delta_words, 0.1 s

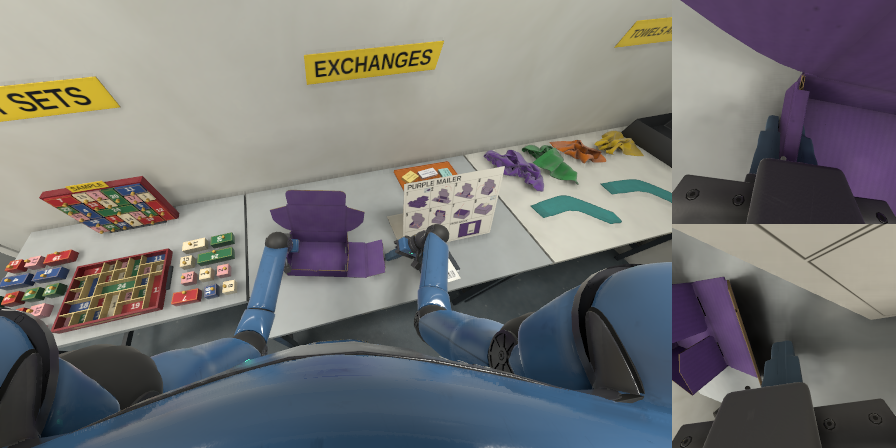R 216 843 395, -58 82 2, 82 58 -2, 0. L -191 850 442, 0 92 40, 100 0 -2, 13. Base. Camera 873, 0 83 55, 100 0 0

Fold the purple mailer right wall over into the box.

R left 6 down 11 away 2 tipaway 0 open 1 L left 1 down 20 tipaway 1 close 10 B500500500
